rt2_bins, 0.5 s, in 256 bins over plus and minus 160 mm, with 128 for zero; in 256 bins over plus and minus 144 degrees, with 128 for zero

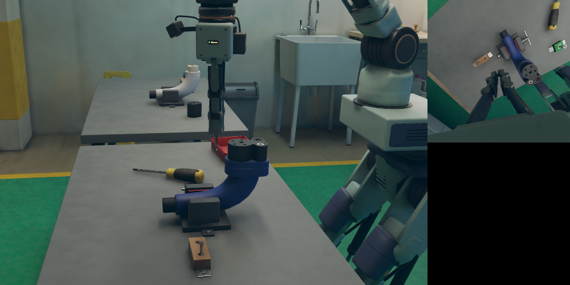R 523 317 237, -2 -1 -100, -28 -96 1, 8. Base. Camera 662 1175 476, -15 -94 -30, -99 15 2

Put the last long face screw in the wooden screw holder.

0 154 165 62 128 128 106 255 128 128 128
